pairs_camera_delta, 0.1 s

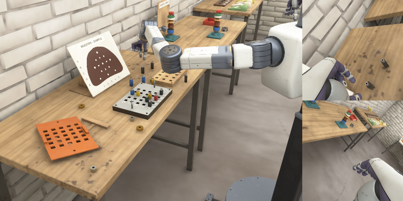R 770 -468 1649, 0 87 49, 2 -49 87, 96, tips 15 -12 123, 21 106 124, 4 106 125, -13 107 122, -28 104 102. L -49 -248 1682, 0 87 50, 48 44 -76, 14, tips 15 -27 124, 15 -67 126, 6 -44 74, -10 -40 66, -21 -39 60. Base. Camera 726, 0 -87 -49

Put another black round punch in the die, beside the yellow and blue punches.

R: position x=+0 y=+0 z=-1 | L: position x=+0 y=+14 z=+34 rotation rx=+0.0 ry=-4.1 rz=-2.1 grip=-1 thumb thumb_x=+0 thumb_y=+0 thumb_z=+0 index index_x=+0 index_y=+0 index_z=+0 middle middle_x=+0 middle_y=+1 middle_z=+0 ring ring_x=+0 ring_y=+0 ring_z=+0 little little_x=+0 little_y=+0 little_z=+0 | base forward=+0 left=+0 turn_left=+0.0
